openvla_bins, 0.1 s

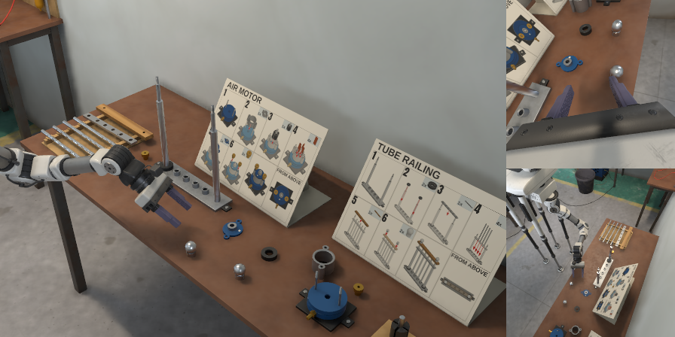R -195 123 1623, 73 65 18, -30 55 -78, 66. Base. Camera 1117, 0 -81 -58

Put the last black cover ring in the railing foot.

143 129 123 128 126 127 154 128 128 128
